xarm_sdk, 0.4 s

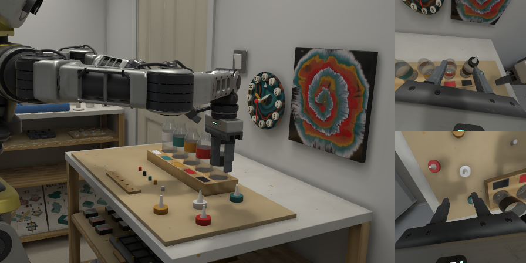R 451 -361 131, 0 0 -100, 24 97 0, 53. L 509 -175 218, 74 -35 -57, -43 -90 0, 61. Base. Camera -306 -1143 448, 64 74 -21, 76 -65 3
right.set_servo_cartesian([450.7, -361.1, 131.3, 179.9, 0.0, 165.9])
right.set_gripper_position(407)
left.set_servo_cartesian([508.7, -175.0, 218.3, 179.6, -55.1, -25.1])
left.set_gripper_position(469)
base.move(0.0, 0.0, 0.0)

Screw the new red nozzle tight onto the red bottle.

right.set_servo_cartesian([374.0, -393.3, 86.7, 180.0, 0.1, 209.6])
left.set_servo_cartesian([514.4, -151.5, 146.0, 179.4, -55.1, -23.3])
